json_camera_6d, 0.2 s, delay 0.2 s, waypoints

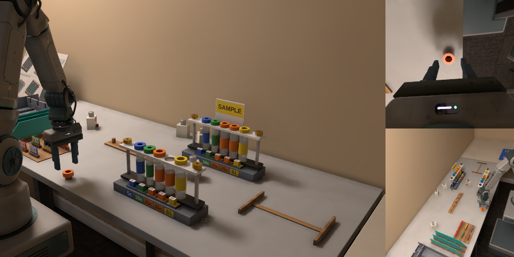R -412 112 1227, -2 94 34, -63 25 -74, 55. Base. Camera 582, 2 -94 -33
{"arm": {"position": [-0.412, 0.112, 1.227], "rotation": [0.777, 0.226, -0.588, -0.629, 0.248, -0.736], "gripper": 0.055}, "base": [0.000, 0.000, 0.000]}

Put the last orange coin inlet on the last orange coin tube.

{"arm": {"position": [-0.411, 0.131, 1.235], "rotation": [0.777, 0.226, -0.588, -0.629, 0.248, -0.736], "gripper": 0.055}, "base": [0.000, 0.000, 0.000]}
